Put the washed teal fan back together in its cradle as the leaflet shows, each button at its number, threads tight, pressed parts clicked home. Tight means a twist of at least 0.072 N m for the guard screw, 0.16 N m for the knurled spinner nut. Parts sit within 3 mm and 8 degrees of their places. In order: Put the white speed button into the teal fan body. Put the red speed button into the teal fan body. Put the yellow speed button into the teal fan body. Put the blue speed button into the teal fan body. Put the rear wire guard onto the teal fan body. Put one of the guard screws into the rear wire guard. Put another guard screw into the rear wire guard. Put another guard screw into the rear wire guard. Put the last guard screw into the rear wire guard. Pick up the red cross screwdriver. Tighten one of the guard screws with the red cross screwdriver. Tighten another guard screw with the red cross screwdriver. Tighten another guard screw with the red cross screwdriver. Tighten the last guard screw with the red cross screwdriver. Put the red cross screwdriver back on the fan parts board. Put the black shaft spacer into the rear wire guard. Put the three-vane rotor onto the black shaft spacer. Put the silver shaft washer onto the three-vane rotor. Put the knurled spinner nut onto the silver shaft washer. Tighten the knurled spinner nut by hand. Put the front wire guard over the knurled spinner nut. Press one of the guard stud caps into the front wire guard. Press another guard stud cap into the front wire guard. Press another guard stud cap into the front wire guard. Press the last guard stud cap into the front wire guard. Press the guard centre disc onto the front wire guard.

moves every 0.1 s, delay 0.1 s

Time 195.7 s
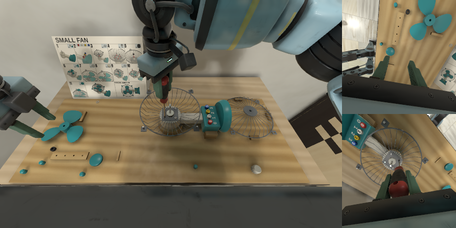C555 R496569319500600499431500428032e570521298 L413576294500600500502500600046e358543245 E500555

R499502499500558499500
R499502499500559500500
R499502500500559500500
R499503500499558500500
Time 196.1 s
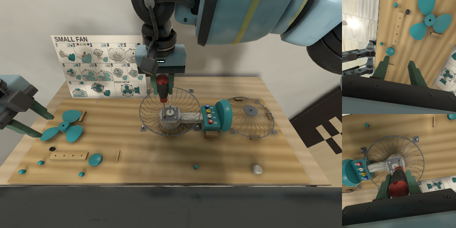C555 R496568318500600499400500507032e570516297 L413575294500600500502500600046e358542245 E500555

R499503500499555500500e499490497
R499502500500535500500
hold
hold
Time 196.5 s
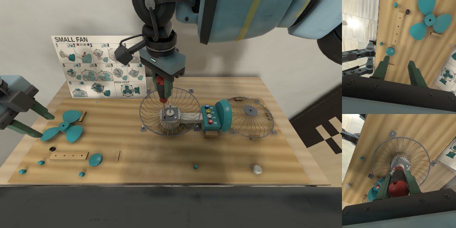C555 R496569319499600500430499572032e570513295 L413575294500600500502500600046e358543245 E500555

hold
R500498500
R500495500500496500500
R500495500500476500500
R500497500500454500500
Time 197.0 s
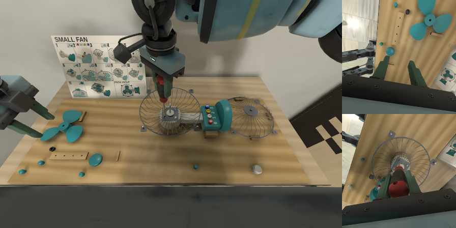C555 R496568318499600500430500571032e570512295 L413575294500600500502500600046e358543245 E500555

R501499500500443499500
R501500500501441500500
R500500500501441500500
R501500500500442500500e500507502
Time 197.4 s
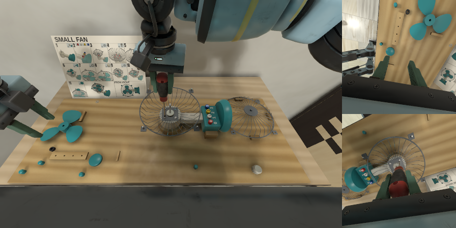C555 R496567318500600499400500503032e569516296 L413575294500600500502500600046e358543245 E500555

R501500500500442500500
R501500501500441500500
R500500501500441500500
R499500501501441500500
